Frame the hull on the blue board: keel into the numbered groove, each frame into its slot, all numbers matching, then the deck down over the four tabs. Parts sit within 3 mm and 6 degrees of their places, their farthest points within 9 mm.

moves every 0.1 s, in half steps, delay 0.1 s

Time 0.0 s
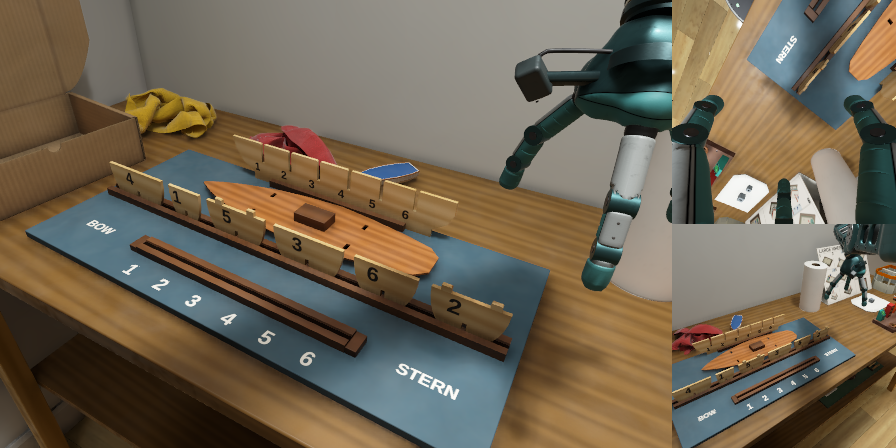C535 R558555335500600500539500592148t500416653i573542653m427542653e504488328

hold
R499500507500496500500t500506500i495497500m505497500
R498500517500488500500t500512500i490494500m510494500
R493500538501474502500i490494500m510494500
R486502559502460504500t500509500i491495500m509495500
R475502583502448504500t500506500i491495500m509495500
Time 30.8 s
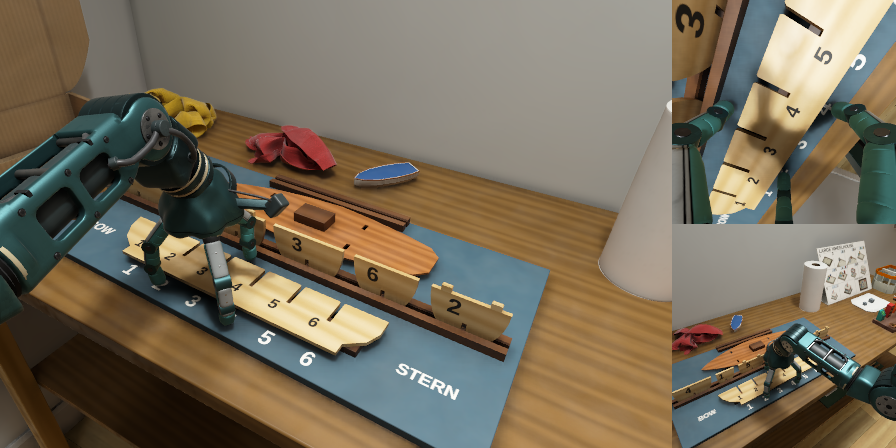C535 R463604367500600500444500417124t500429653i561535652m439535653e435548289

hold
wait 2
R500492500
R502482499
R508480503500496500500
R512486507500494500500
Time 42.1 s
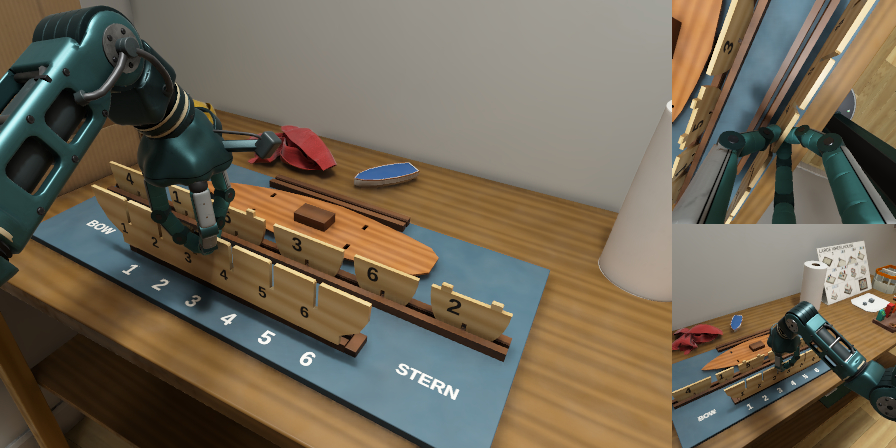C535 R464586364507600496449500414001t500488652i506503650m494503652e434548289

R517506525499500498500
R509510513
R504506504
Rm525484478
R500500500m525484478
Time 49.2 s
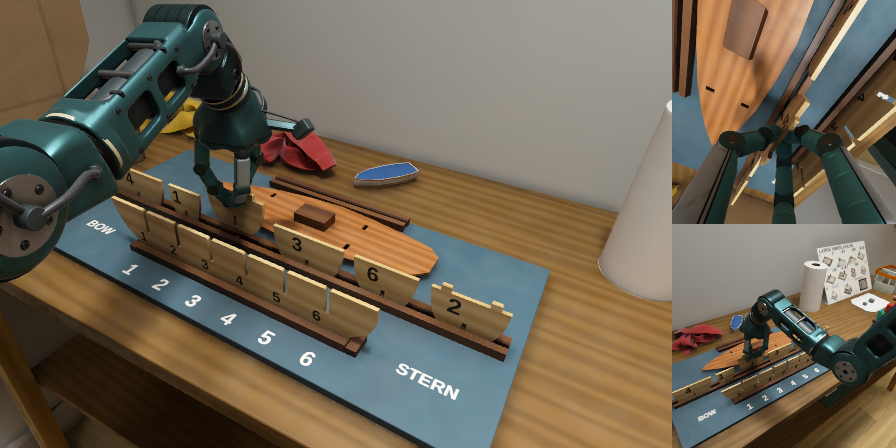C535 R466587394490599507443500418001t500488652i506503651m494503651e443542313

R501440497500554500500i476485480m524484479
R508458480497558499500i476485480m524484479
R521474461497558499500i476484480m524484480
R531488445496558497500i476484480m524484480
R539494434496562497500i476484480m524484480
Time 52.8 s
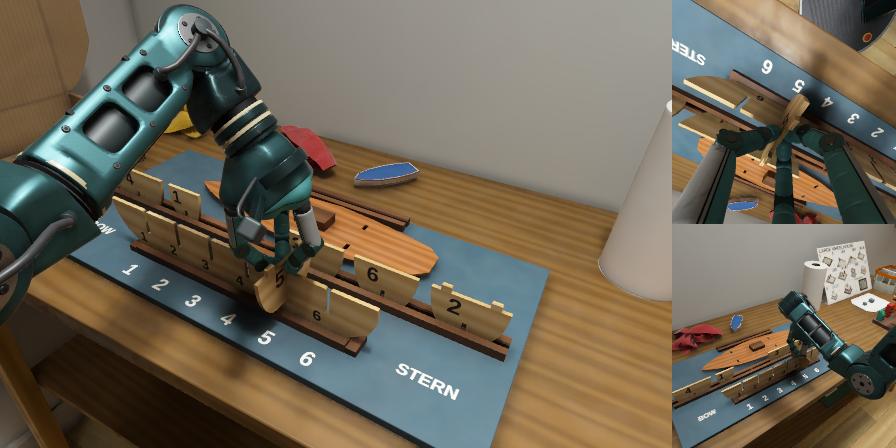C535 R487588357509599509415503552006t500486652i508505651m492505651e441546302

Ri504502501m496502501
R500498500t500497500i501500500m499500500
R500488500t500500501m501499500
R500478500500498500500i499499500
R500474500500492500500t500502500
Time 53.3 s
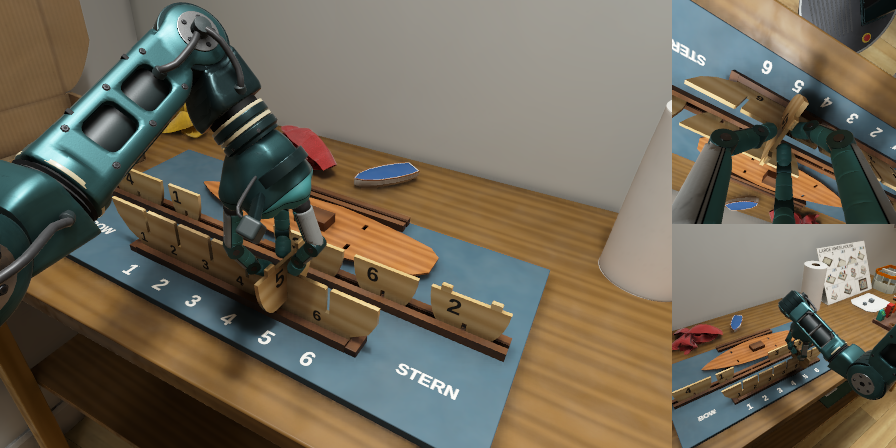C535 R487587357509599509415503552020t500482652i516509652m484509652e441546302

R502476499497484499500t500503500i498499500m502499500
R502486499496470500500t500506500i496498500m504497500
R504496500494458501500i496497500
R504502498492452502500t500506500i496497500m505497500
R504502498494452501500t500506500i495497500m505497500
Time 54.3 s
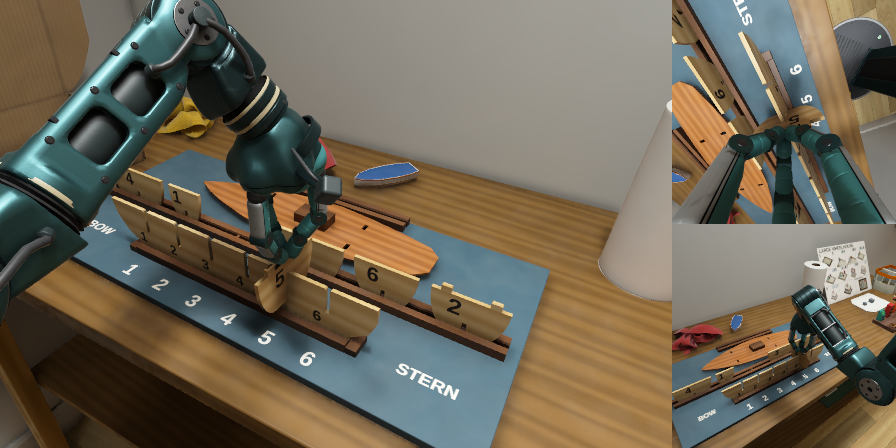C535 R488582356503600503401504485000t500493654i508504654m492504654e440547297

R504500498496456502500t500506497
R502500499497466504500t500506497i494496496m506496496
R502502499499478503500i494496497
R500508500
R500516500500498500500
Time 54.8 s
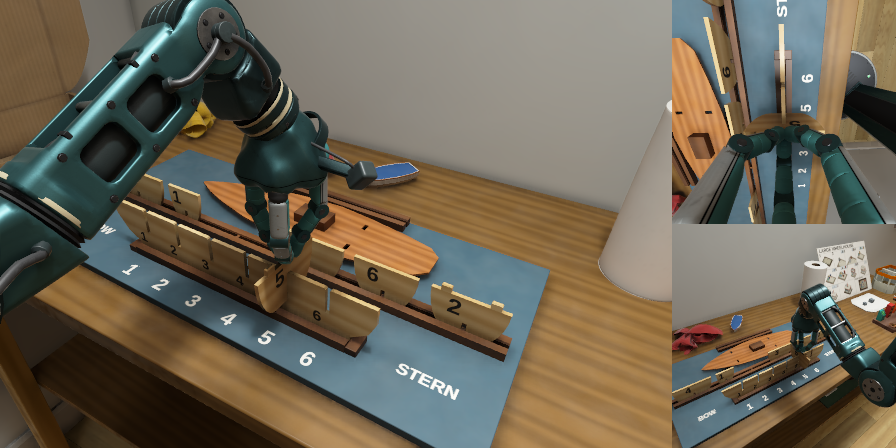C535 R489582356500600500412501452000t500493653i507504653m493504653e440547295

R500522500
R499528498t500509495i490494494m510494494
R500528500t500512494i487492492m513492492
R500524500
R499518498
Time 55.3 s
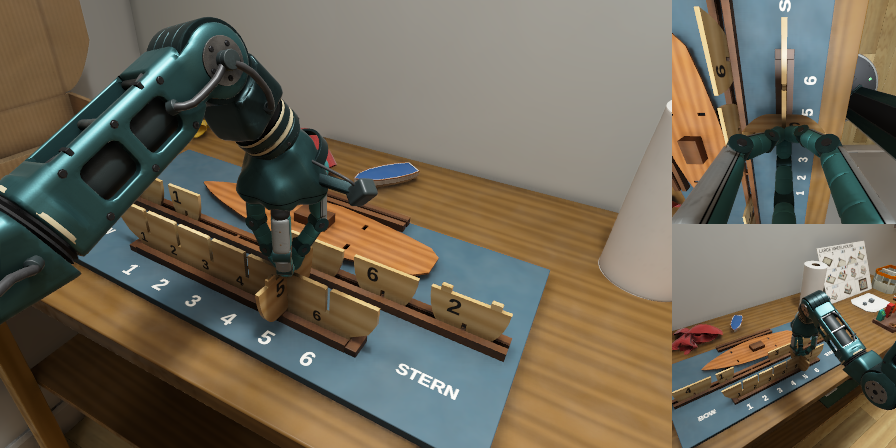C535 R489587356501600501413501451000t500494653i507504653m493504653e439547293

hold
hold
hold
R499506498498500501500
R499496498500500500500
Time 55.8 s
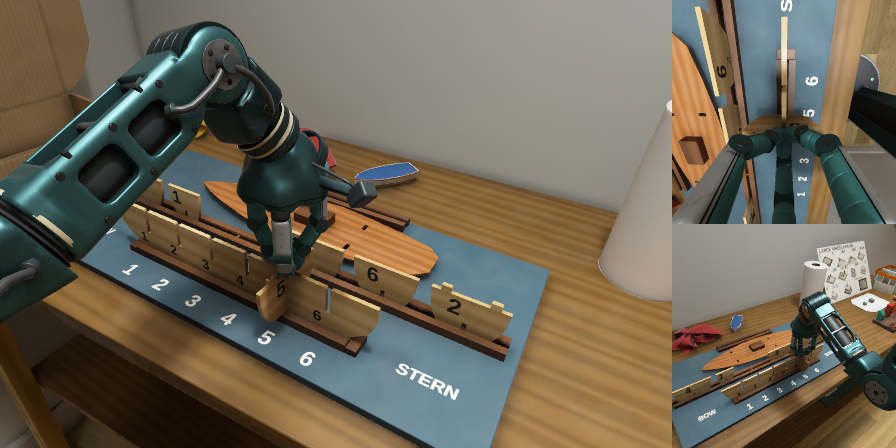C535 R489587356501600501413502451000t500494653i506504652m494504653e439547293

R500492500
R500490500t500511494
R500492500t500506496i492495495m508495495
R500492500t500502498i496498498m504498498
R500488504500506500500t500493499i505503499m495503499
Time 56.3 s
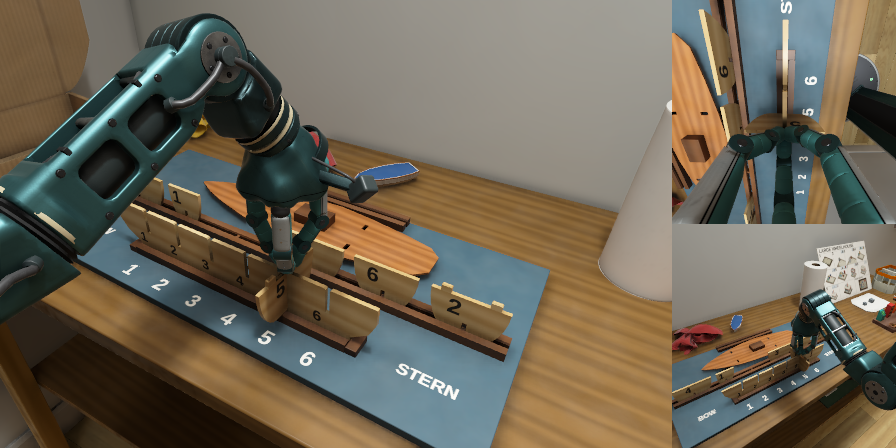C535 R489586356501600501413502451000t500494653i507504653m493504653e439547293

R503486510500516500500t500489500i509505500m491505500
R505490520499532503500t500490500
R508496530500546504500
R508500538501556506500
R509500540501560506500m499501500
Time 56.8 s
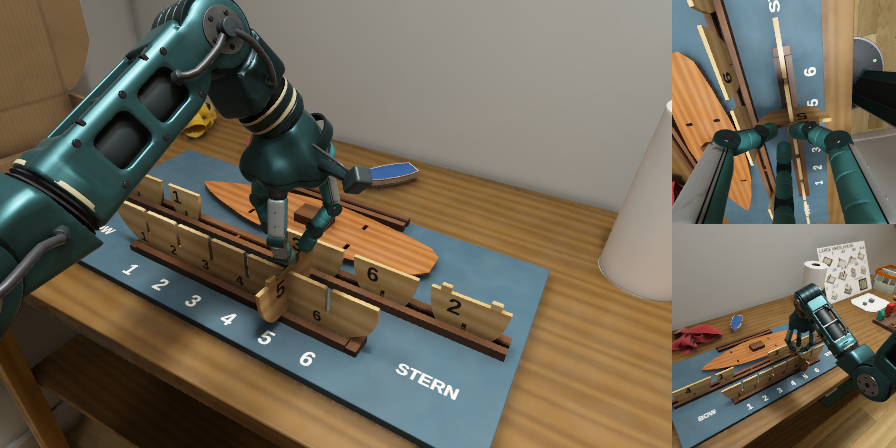C535 R490583360500600502404500472018t500482653i515508653m485508653e442546300

R509500540500562504500
R509500540498564505500
R509498540499564507500
R509500540499562507500
R509504536496562506500
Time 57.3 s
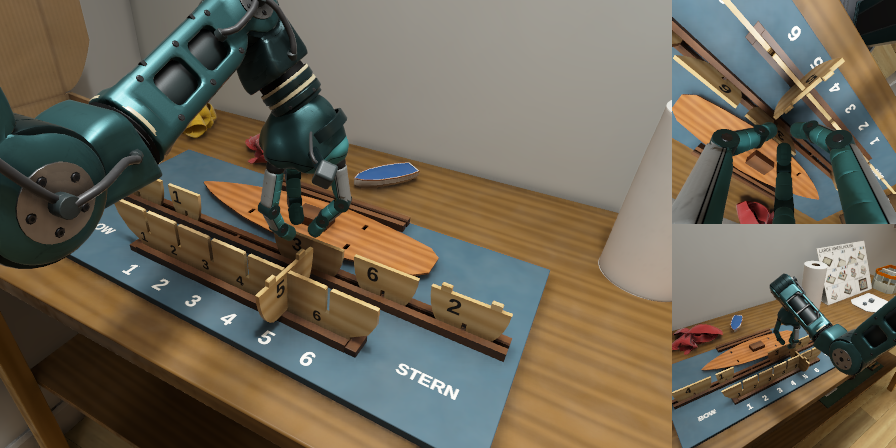C535 R492583371495600503405494530020t500482653i515509653m484509653e450539317

R507508528496560504500
R505516515497556504500
R502524504497548504500
R500522500498536501500
R500514500500522500500
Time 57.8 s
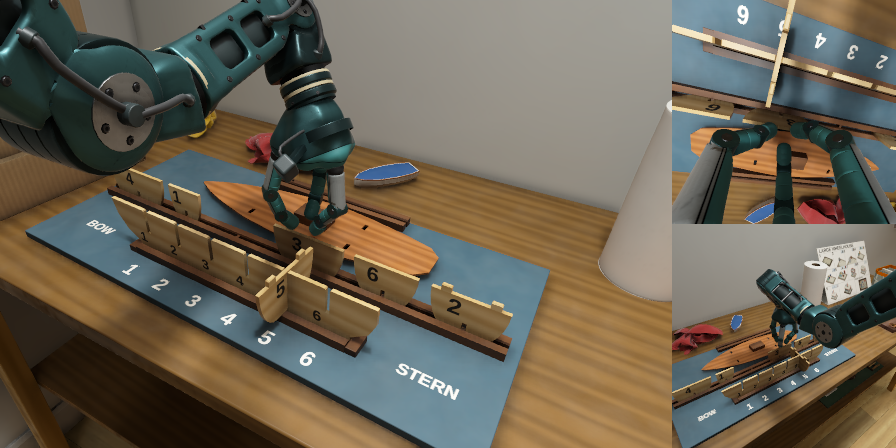C535 R493587377492600503434492575020t500482653i515509653m484509653e457530330

R500506500500510500500
hold
hold
R500504500500504500500
R500510500500510500500
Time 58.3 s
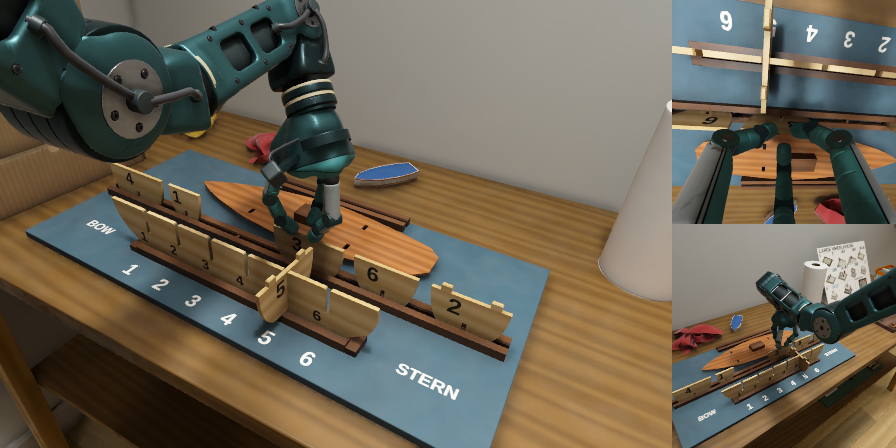C535 R493589377493600504443493582020t500482653i515509653m484509653e457529331

R500516500501514502500
R500520500501514502500
R500522500
R499518498500504500500t500504500i497498500m503498500
R499510498t500506500i495497500m505497500
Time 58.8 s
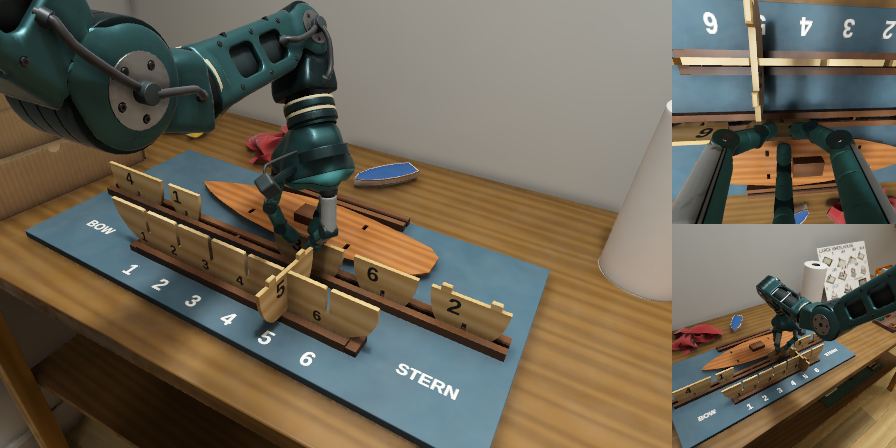C535 R493593377492600505451492587020t500482653i515509653m484509653e459528332

hold
Rt500506500i495497500m505497500
R500500500t500506499i494497499
Rt500501499i494497499m501499499
Ri494496499
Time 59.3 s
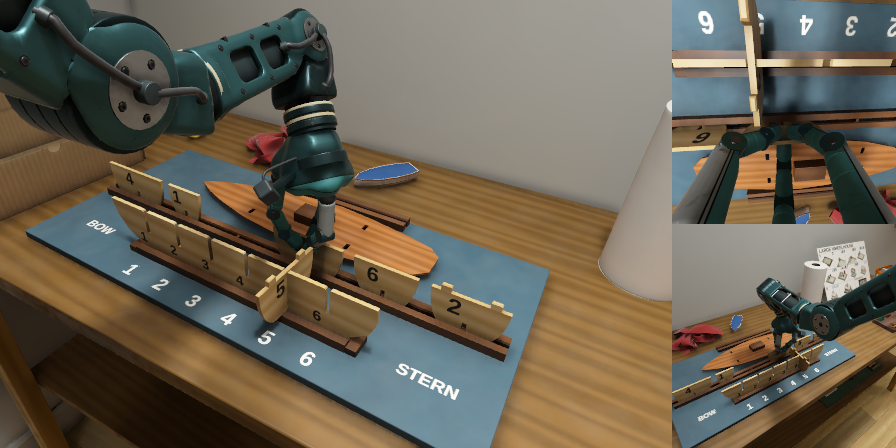C535 R493595377493600505452492587008t500489653i510506653m488507654e459528332

Rt500506497i493496496m510494495
Rt500516492i482490487m521488487
Rt500523487i473485477m531482478
R500498500t500523485i472484475m532481474
R500488500t500521487i473485477
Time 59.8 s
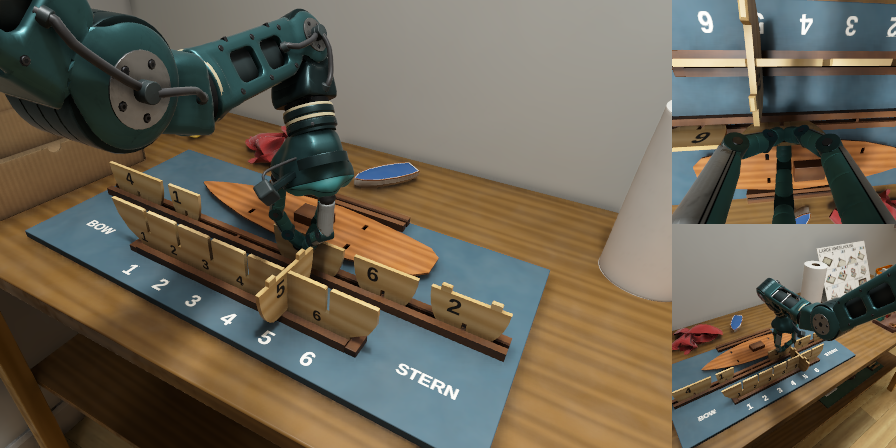C535 R493595377493600505452492587001t500493651i506503652m489506653e459528332

R500474500500498500500
R499466498500486500500
R499462498498470501500t500521486m532482475
R503456501500454500500
R503452501500442500500
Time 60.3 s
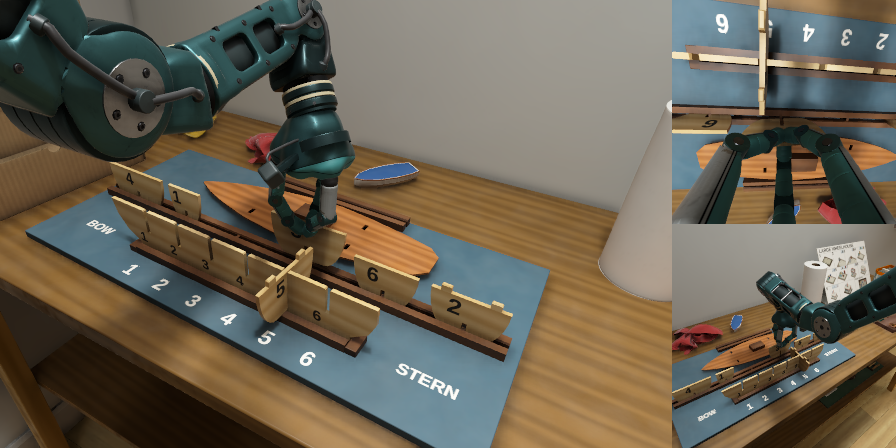C535 R493588377492600504442492581000t500494651i506503651m489506653e458529331

R502450499500436500500
R497450499500436500500
R478460495500438500500
R454470492502438499500
R436480487502436499500
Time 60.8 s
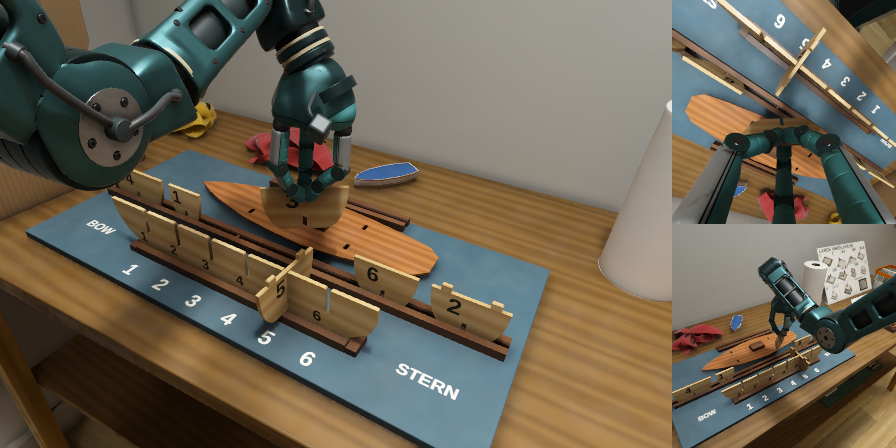C535 R492575377491600499407492537000t500494651i506503651m489506653e453534326

R428486485500436500500
R425494484500434500500
R428500484501436502500
R433504486502442504500
R441506489502448504500
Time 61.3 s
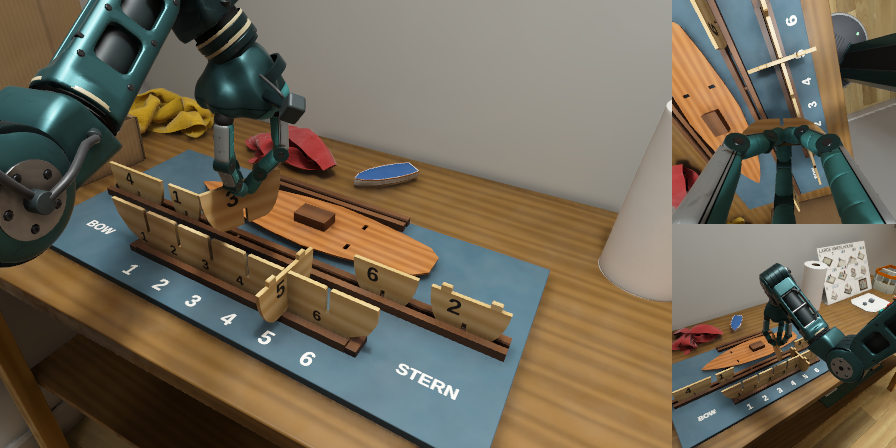C535 R473572373494600495403493476000t500494651i506503651m489506653e442542315

R462516492501466502500
R485522496500486500500
R496516500
R500506500501500502500
hold
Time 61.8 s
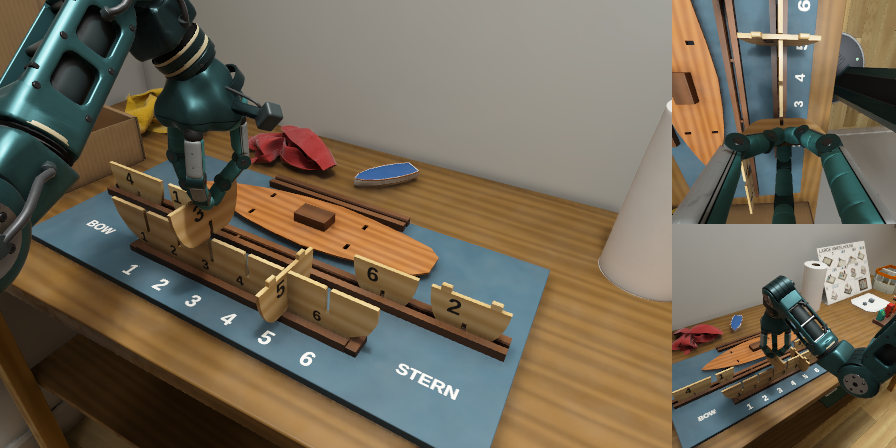C535 R464575371494600494413492451000t500494651i506503651m489506653e439544308

hold
hold
hold
R500504500501500502500
R500508500502500504500
R501514497
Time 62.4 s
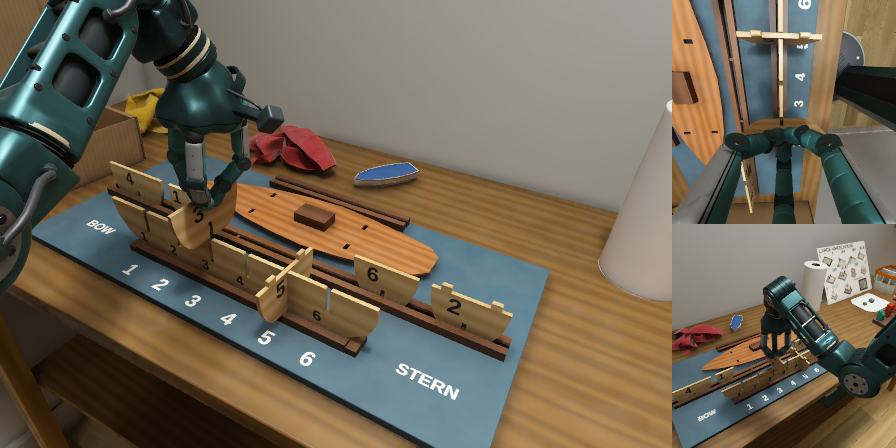C535 R464576371493600495413492451000t500494651i506503651m489506653e439545307

R501516497
R500520500
R500524500
R500528500
R500528500
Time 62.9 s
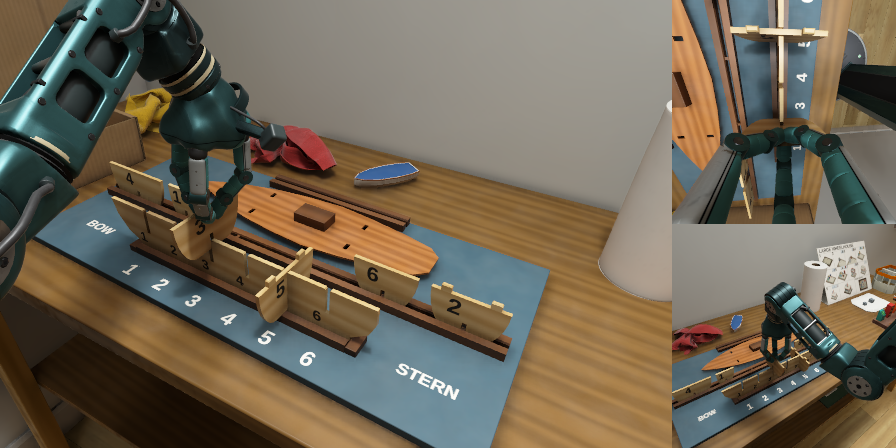C535 R464581371492600495413491451000t500494651i506503651m489506653e438545305

R500526500
R499526498
R500524500
R500520500
R500512500
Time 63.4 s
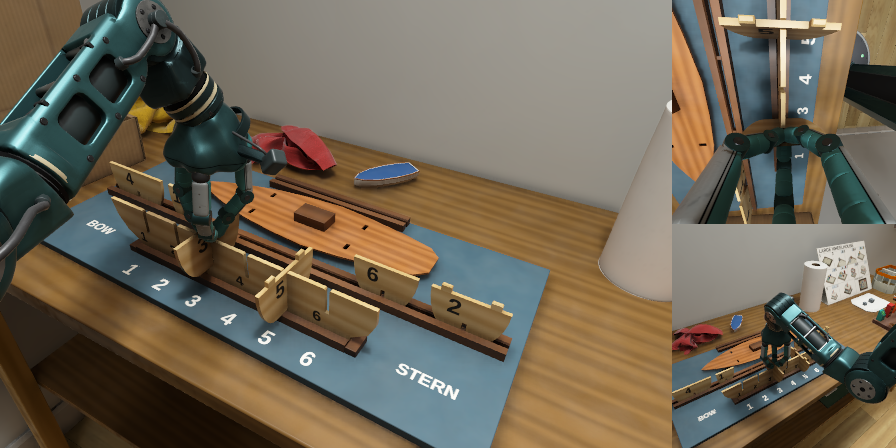C535 R464587371492600495413491451000t500494651i506503651m489506653e438546303

hold
hold
hold
R500506500t500518488i476486480m529483478
R499500498t500509495i486492490m518489489
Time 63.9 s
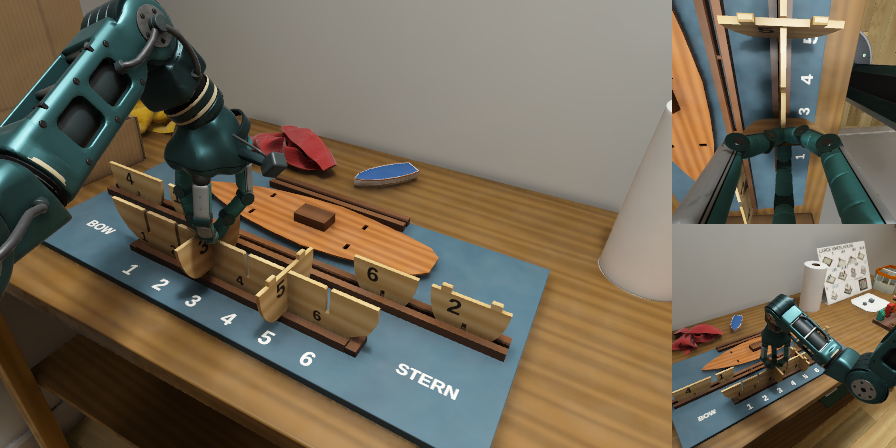C535 R464588371492600496413491451000t500494651i506503651m489506653e438546303

Rt500494500i503502499m502499498
Rt500490502i509505501m496502500
R500500500t500489502i509505501
Rt500490502i509505502m496502500
Rt500497500i504502501
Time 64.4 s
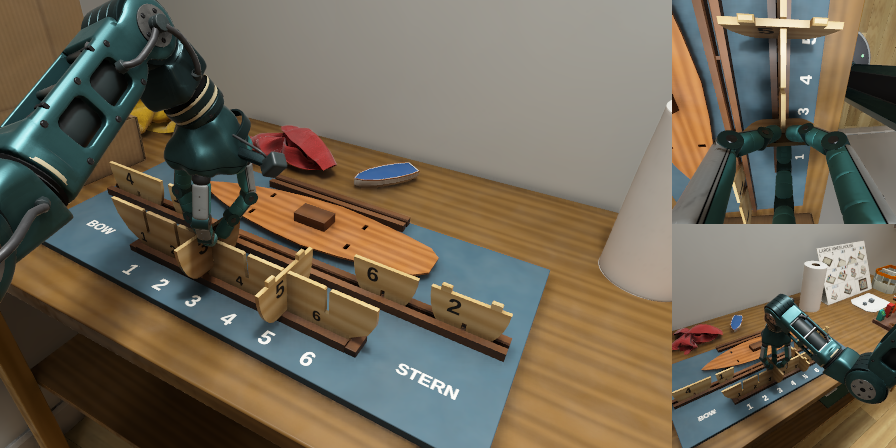C535 R464588371492600495413491451013t500485652i512507652m487508652e438546303

R501498502i501500500
R501488502t500502500i499499500m499500500
R500478500502500499500m501500500
R498476501504500496500
R496480500505500491500t500503500i497499500m502499500
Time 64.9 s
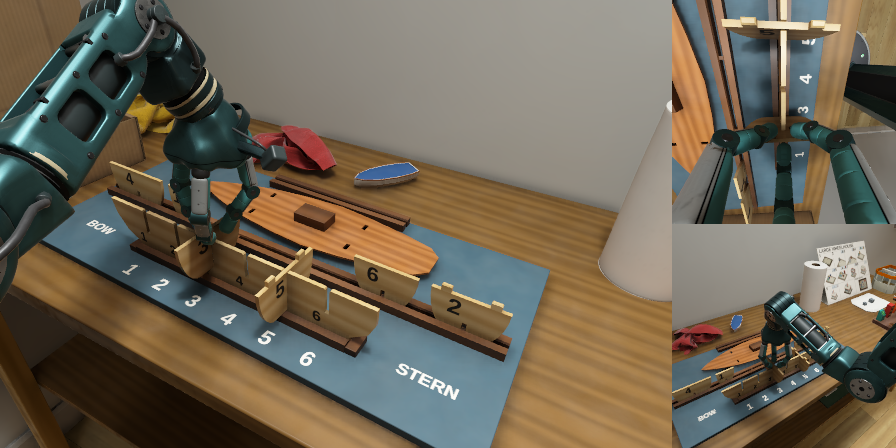C535 R464585371492600496413491451019t500483653i515509653m484509652e438546304

R496490500504500489500t500505500i495497500m504498500
R496498500505500491500t500505500m504498500
R498508501t500505500i495497500m504498500
R500516500t500505500i495497500m504497500
R500522500t500505500i495497500m504497500
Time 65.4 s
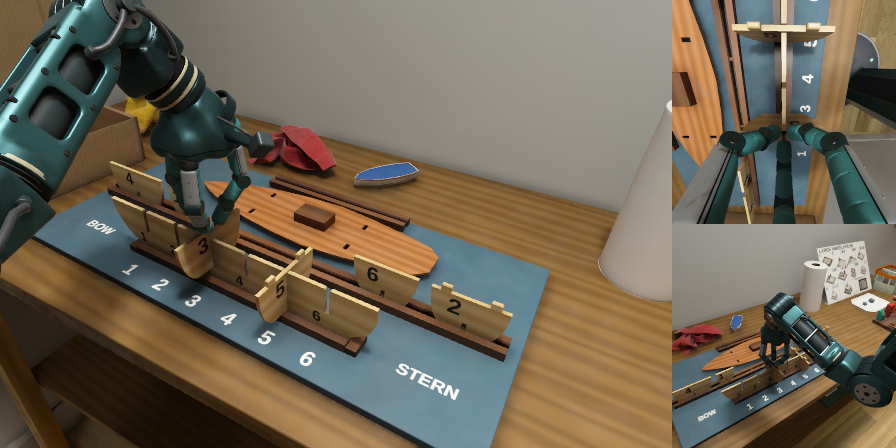C535 R463583371500600500413500451008t500488653i510506653m488507653e436546301

R500526500t500505500i495497500m505497500
R500526500t500505500m505497500
R500522500t500503499i498499499m502499499
R499518498499500498500t500507496i493496496m507496496
Rt500511494i488493493m511494493
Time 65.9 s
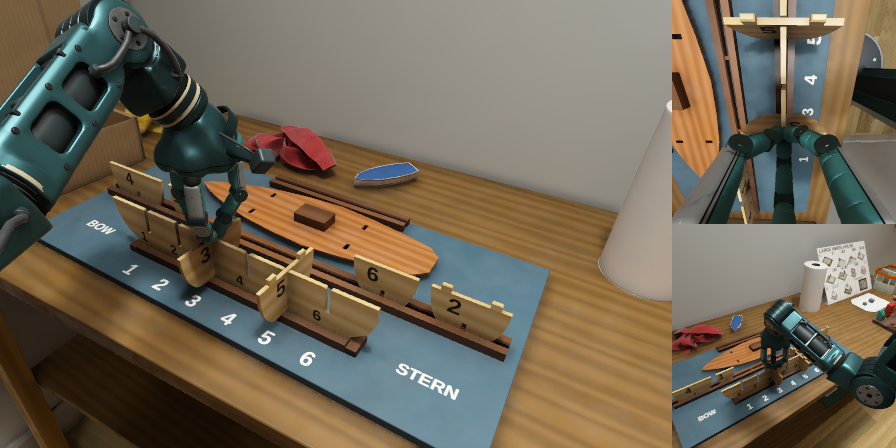C535 R463587372500600500413500451000t500492654i506504653m492504653e436546300

Rt500512494i486492493m513493493
Ri487492493
R501516502
R500514500
R499506498
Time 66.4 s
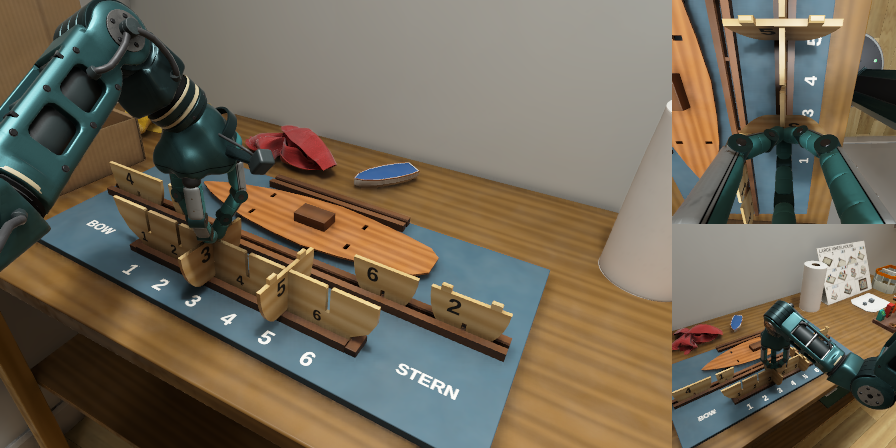C535 R463588371501600500413501451000t500493653i505503652m493504652e436546300

R499496498
R500492500
R501490502
R500492500t500507496i492495495m508496495
R501492497t500503498i497498498m504498498
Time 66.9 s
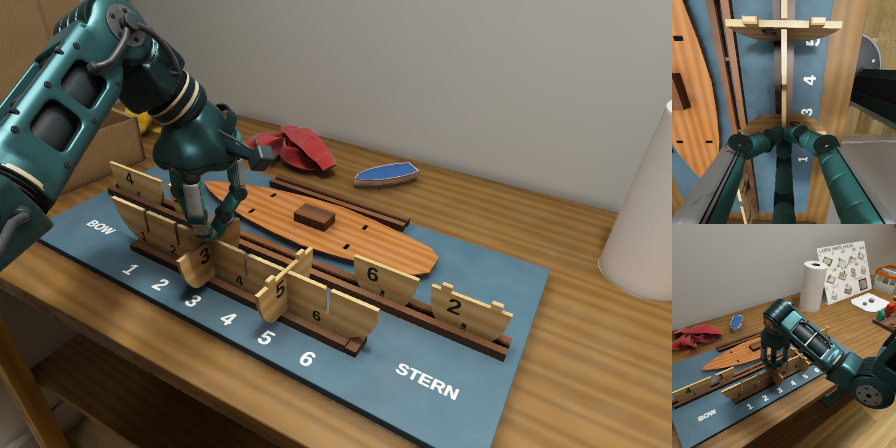C535 R463586371500600500413500451000t500493653i506503653m493504653e436546300

R508488498502506499500t500494499i506503499m495503500
R520486499502512499500t500489499i510506499m491505500
R545490496500526500500
R568498489498542501500
R587500486500554500500
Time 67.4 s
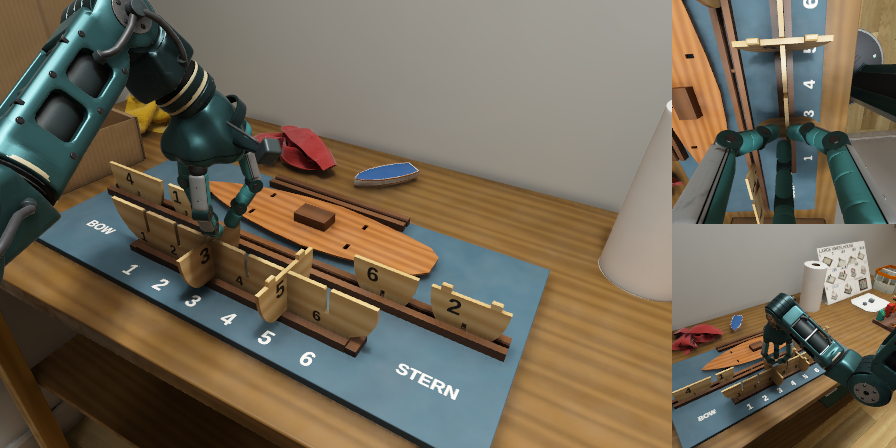C535 R468584371501600500408501461015t500484652i513508652m487508653e437546302

R596500486500560500500
R599500484500562500500
R599500484499560498500
R598498485499560498500
R598498485499560498500
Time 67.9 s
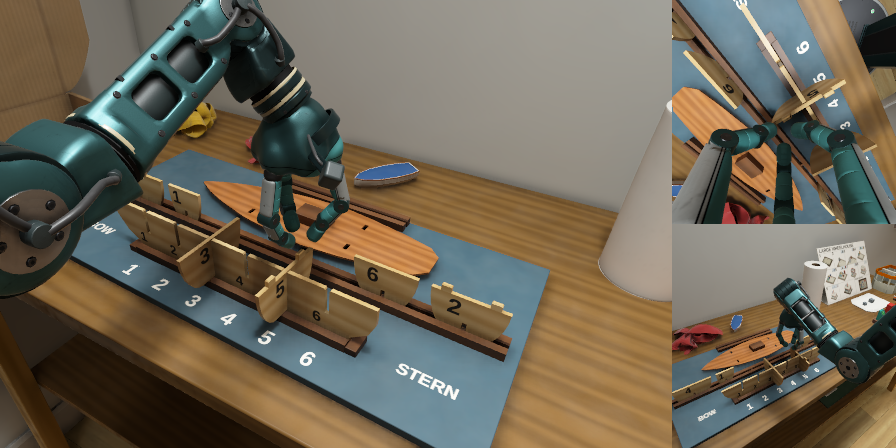C535 R494584367500600500401500515020t500481652i516509652m484509653e448542312

R595500484499558498500
R587502486500556500500
R557508490500552500500
R529514495499548498500
R509520500499546498500
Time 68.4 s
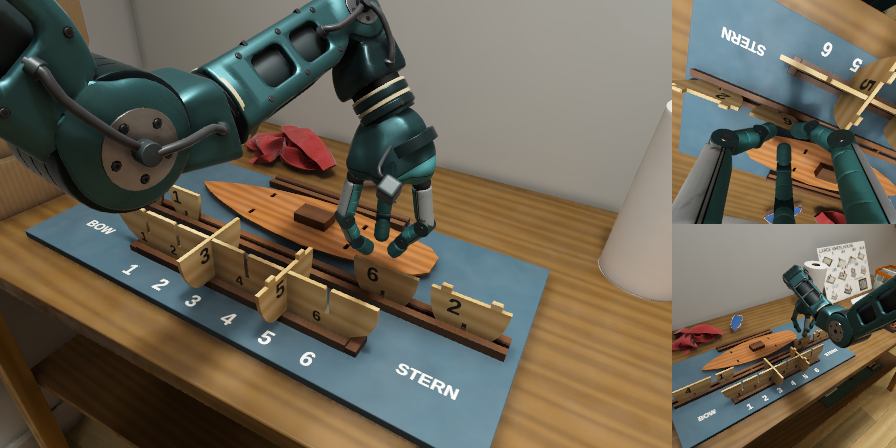C535 R517584363499600500424500564020t500481652i516509652m484509653e464532322

R500522500499544498500
R500518500499534498500
R500512500500522500500
hold
R500500500500502500500
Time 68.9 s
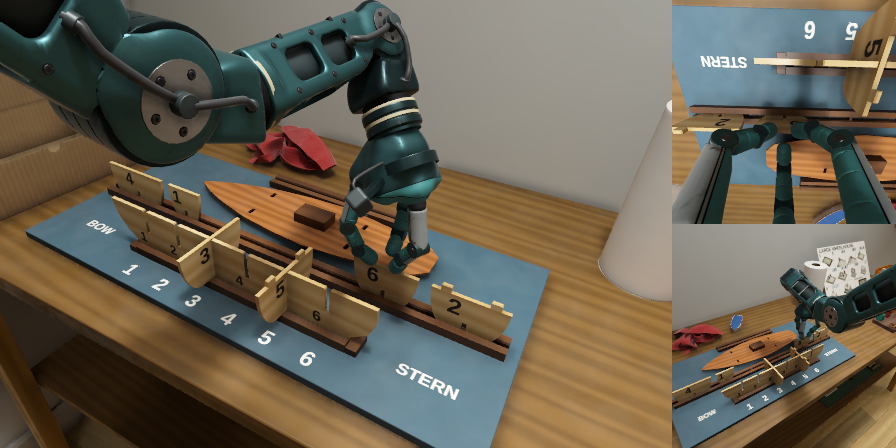C535 R518589363500600499450501587020t500481652i516509652m484509653e468527327

hold
R500500500
R500502500
R500510500
R499518498503500501500
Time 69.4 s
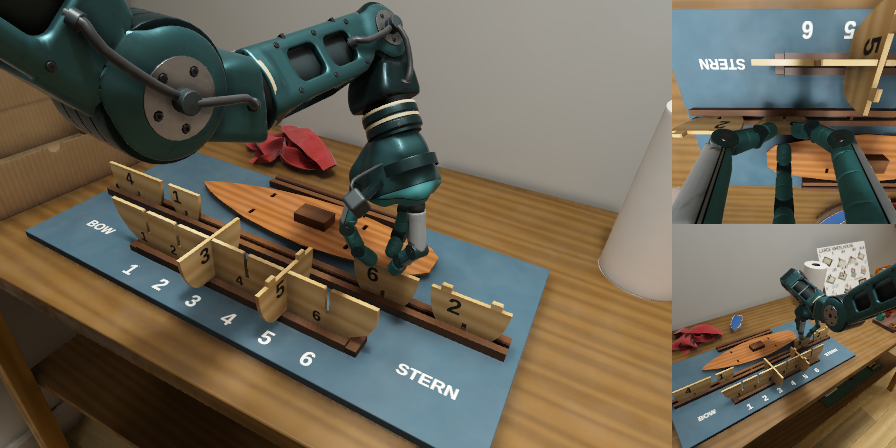C535 R518590362500600499451501587020t500481652i516509652m484509653e468527327

R499522498
R499522498t500503500i498499500m503498500
R501512502t500505500i496498500m505497500
hold
R500500500t500505500i496498500m505497499
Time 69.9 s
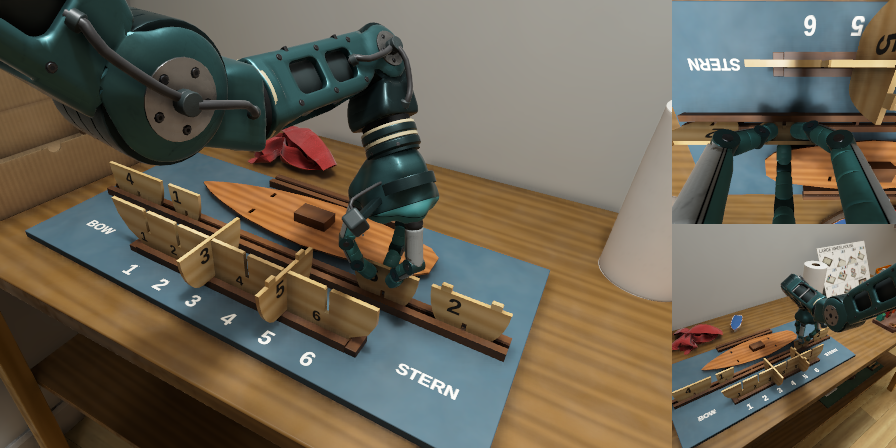C535 R518594362500600500451500587016t500484652i515509652m486508653e469527327

Rt500505500i496498500m505497499
Rt500501500i496498500m501499499
Rt500499500i495497500
Ri495497499
Rt500502499i498499499m503498499
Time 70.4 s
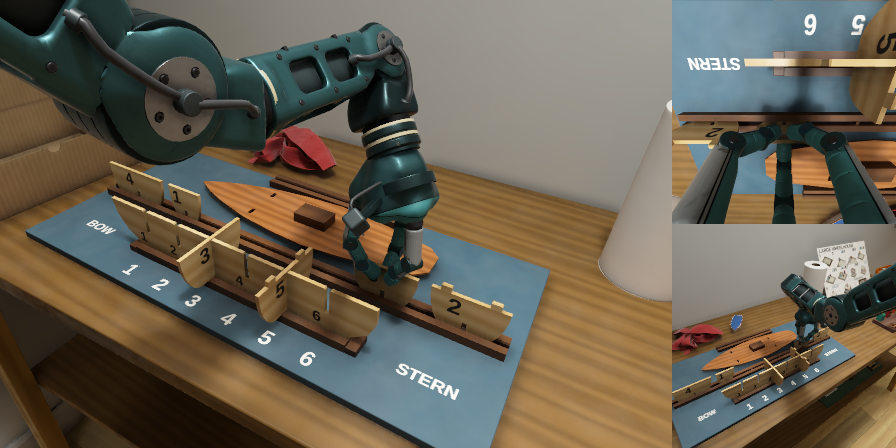C535 R518594362500600500451500587009t500487653i511506653m488507653e469527327

Rt500512495i488493492m514492492
Rt500520489i478487483m525486483
R500500500t500524485i471484476m531482476
R500498500i474485478m530483476
R500486500
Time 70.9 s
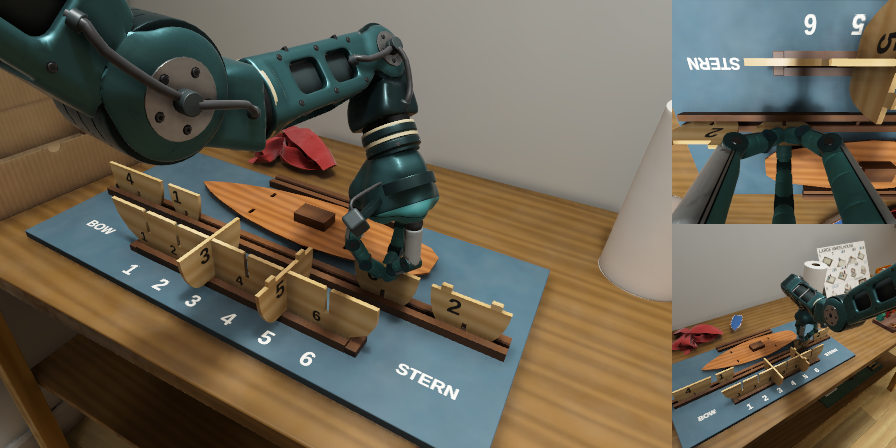C535 R518595362500600500451500587001t500493650i506503650m489506652e469527327

R500472500500498500500t500518488
R499452498500490500500
R500436500500478500500
R502432499500458500500
R501436497500442500500
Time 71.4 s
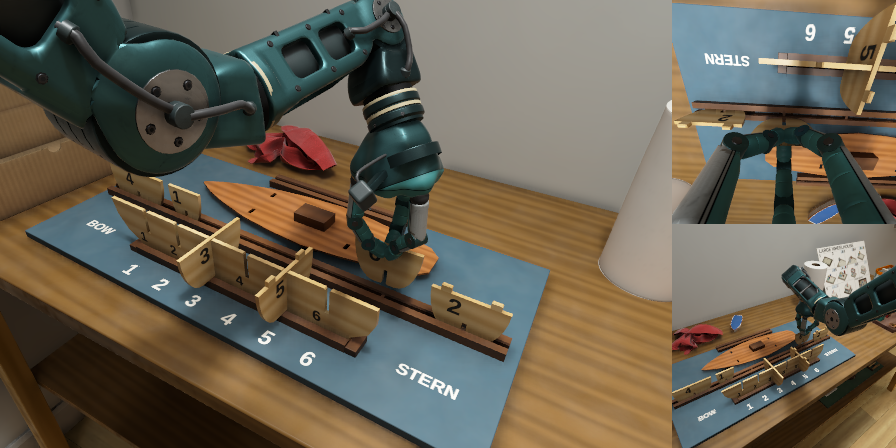C535 R518585363500600501444500583000t500494650i506503650m489506652e467529325

R490450489500436500500
R480466481500436500500
R471478474500436500500
R469486473500436500500
R468494471500434500500
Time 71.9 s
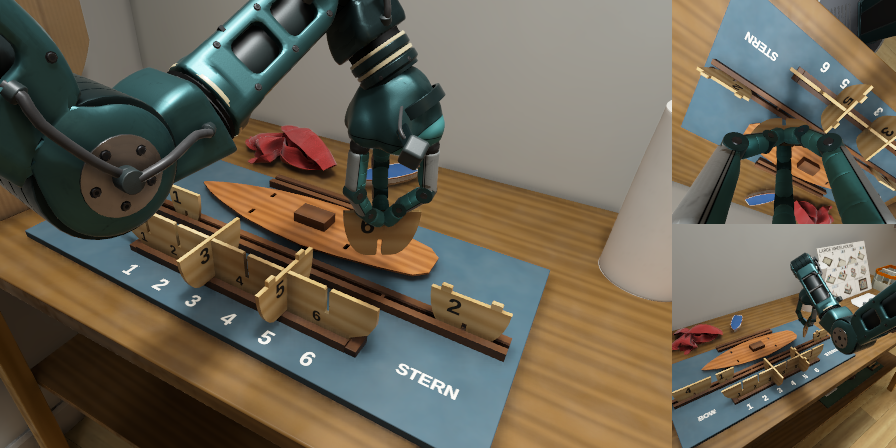C535 R515572359500600501408499538000t500494650i506503650m489506652e460537317

R469500473501434502500
R469502473501436502500
R469502473501436502500
R470502475503440501500
R473506478503446501500
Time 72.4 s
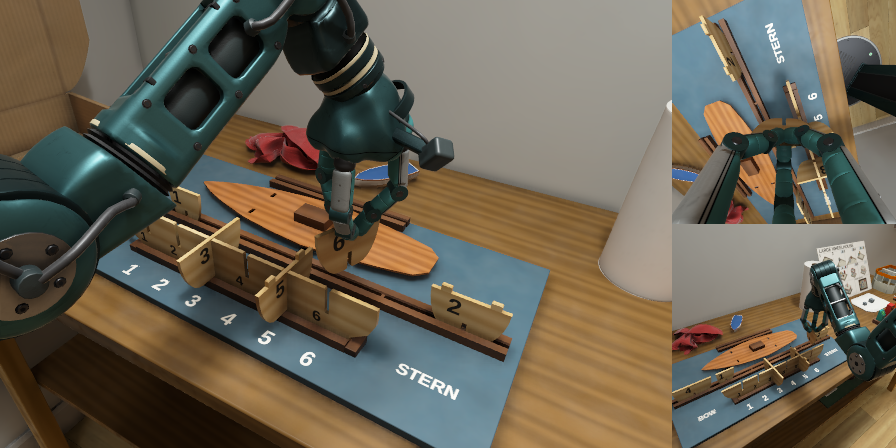C535 R506572352499600501403499477000t500494650i506503650m489506652e451544303

R483516484500466500500
R493522495500486500500
R497516499
R500508500500498500500
hold
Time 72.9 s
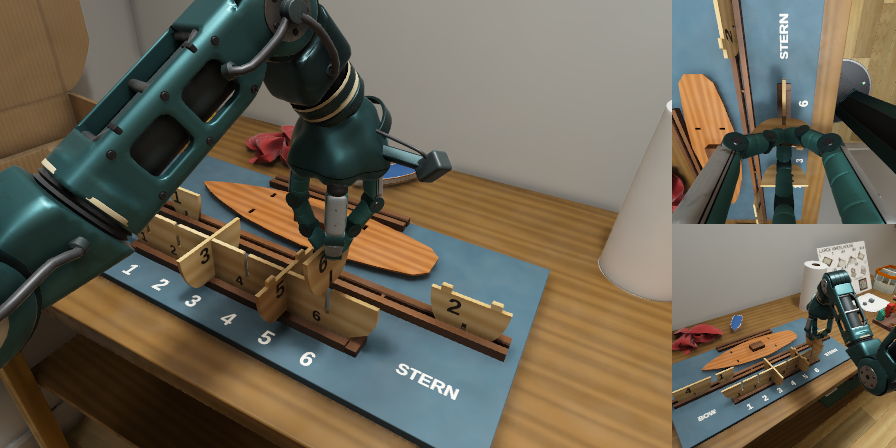C535 R502575348498600502412499452000t500494650i506503650m489506652e446546296

hold
R502504499501498502500
R503508501500496504500
R503512501
R500518500
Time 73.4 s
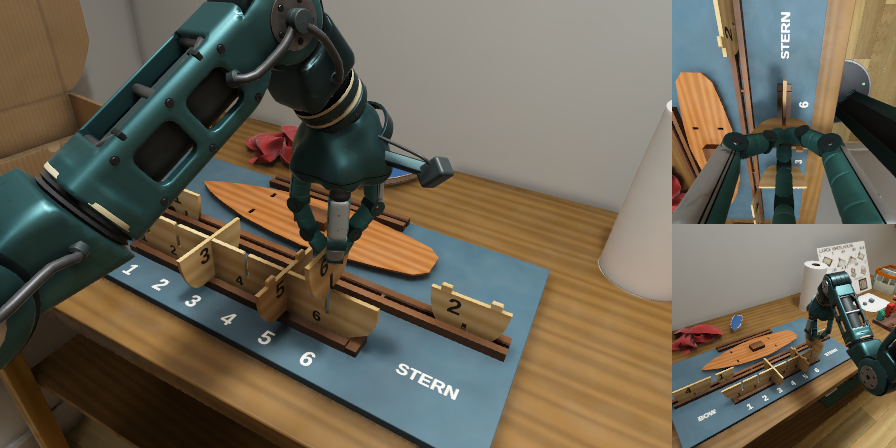C535 R502576348497600502414498450000t500494650i506503650m489506652e446546296

R499522498
R499524498
R500526500
R500528500
R500528500
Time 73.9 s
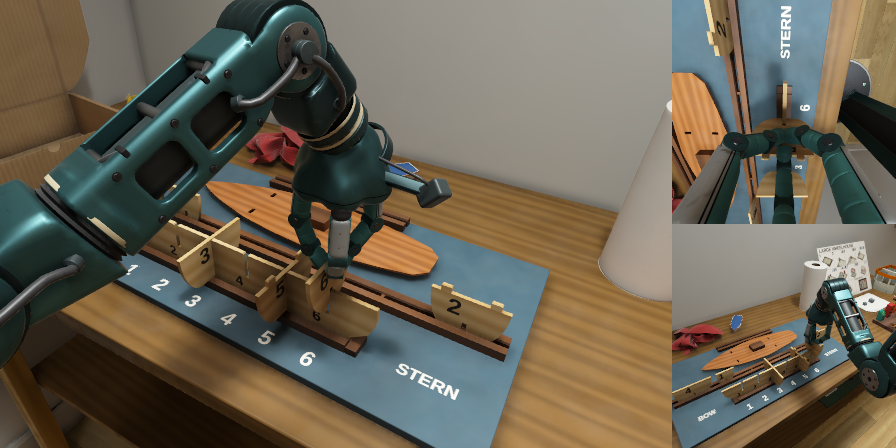C535 R502582348496600502414498449000t500494650i506503650m489506652e445546295

R500528500
R500526500
R500522500
R500512500
hold
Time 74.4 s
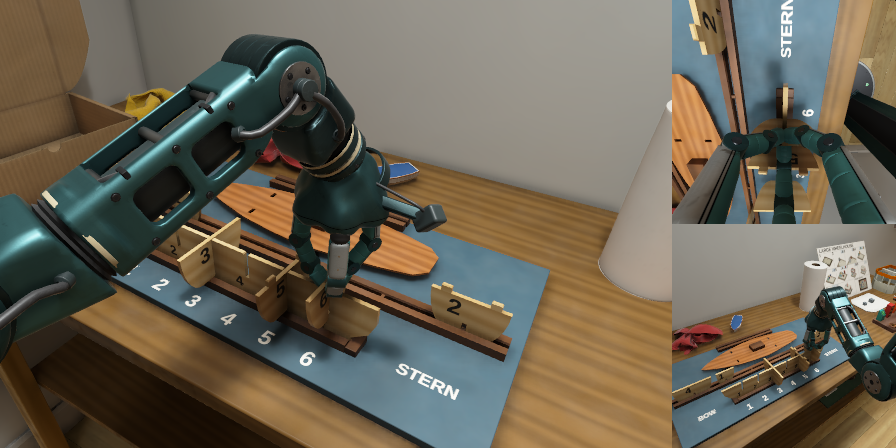C535 R502588349496600502414498449000t500494650i506503650m489506652e444547294

hold
R500506500t500518488i476486480m529483478
R500500500t500512492i482490486m523487484
Rt500500499i497498497m508495495
Rt500491502i508504502m498501500
